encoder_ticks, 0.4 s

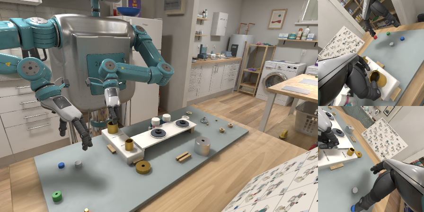R joints 72 81 -88 133 43 -51 53, 404 -288 122, 2 0 -100, 97 26 2, 96, tips 15 -12 123, 23 105 125, 6 104 126. L joints 61 -1 -90 110 19 -98 81, 336 -113 92, 4 0 -100, -94 34 -4, 23, tips 16 -20 106, 16 -73 108, 6 -44 74. Torso joints 371. Base. Camera 898 -439 436, -63 67 -39, 71 70 5
2871,2964,1045,3559,2541,1471,2647,96,15,-12,123,23,105,125,6,104,126,2742,2036,1019,3304,2259,929,2968,23,16,-20,106,16,-73,108,6,-44,74,371,0,0,2048

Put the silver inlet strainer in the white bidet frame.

2854,2956,1039,3549,2514,1483,2660,96,15,-4,125,24,102,125,6,102,125,2748,2062,1031,3339,2269,918,2963,25,16,-19,106,16,-74,108,6,-44,73,371,0,0,2048
